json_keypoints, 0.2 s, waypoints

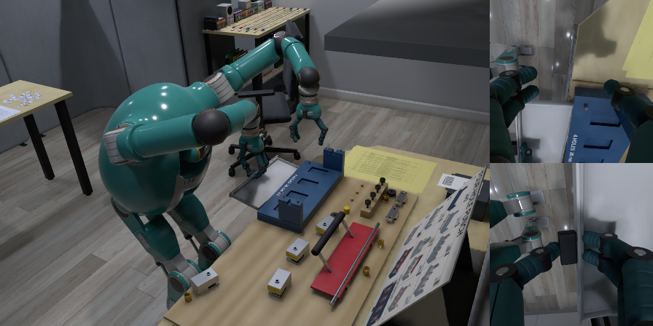R 319 89 53, 1 0 -100, 100 -5 1, 21, tips 0 -19 144, 12 19 146, -12 19 146. L 425 304 99, 0 -1 -100, 100 8 0, 75, tips 0 46 145, 12 -46 146, -12 -46 146. Base. Camera 1032 -951 852, -50 70 -52, 84 54 -7
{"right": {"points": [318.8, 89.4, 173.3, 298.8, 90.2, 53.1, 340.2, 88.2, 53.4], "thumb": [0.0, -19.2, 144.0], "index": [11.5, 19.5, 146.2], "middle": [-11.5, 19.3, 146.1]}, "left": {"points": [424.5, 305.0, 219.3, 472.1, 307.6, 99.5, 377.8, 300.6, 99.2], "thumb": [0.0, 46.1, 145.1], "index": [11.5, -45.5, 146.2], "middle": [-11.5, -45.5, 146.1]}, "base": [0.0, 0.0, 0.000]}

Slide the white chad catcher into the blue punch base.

{"right": {"points": [314.9, 91.6, 165.0, 309.3, 92.0, 44.4, 336.4, 90.8, 46.2], "thumb": [0.0, 9.6, 129.1], "index": [11.5, -5.0, 135.8], "middle": [-11.5, -6.8, 134.0]}, "left": {"points": [424.8, 304.0, 219.9, 472.3, 306.6, 100.1, 378.2, 299.6, 99.8], "thumb": [0.0, 46.3, 145.1], "index": [11.5, -45.9, 146.2], "middle": [-11.5, -45.9, 146.1]}, "base": [0.1, -0.8, 0.000]}
